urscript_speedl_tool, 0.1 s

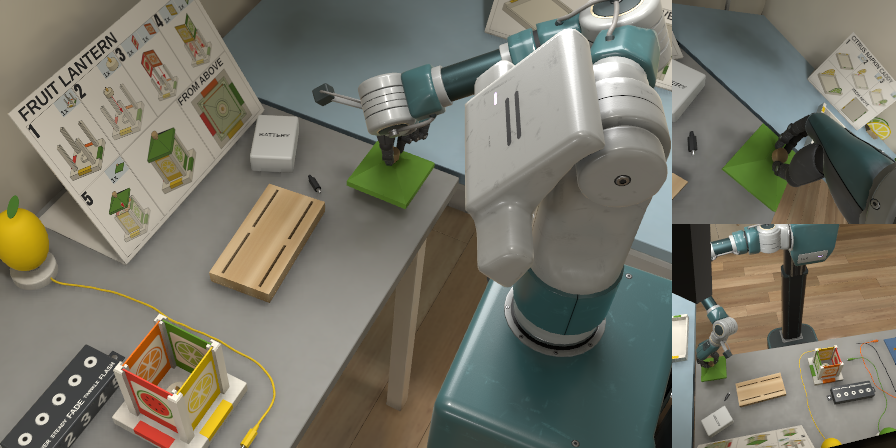R 87 985 993, 0 100 0, 33 0 94, 16, tips 15 32 124, 24 62 125, 7 63 125, -9 41 58, -21 40 53. Base. Camera 1092, 0 76 65, 100 0 0

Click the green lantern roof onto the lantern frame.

speedl(in_tool([0.019, -0.046, -0.223, 0.00, 0.00, 0.00]), a=5)
rq_move(252)
set_thumb([-0.001, 0.014, -0.005])
set_index([0.000, 0.000, 0.000])
set_middle([0.000, 0.000, 0.000])
set_ring([0.000, 0.000, 0.000])
set_little([0.000, 0.000, 0.000])
set_base([0.000, 0.000, 0.00])
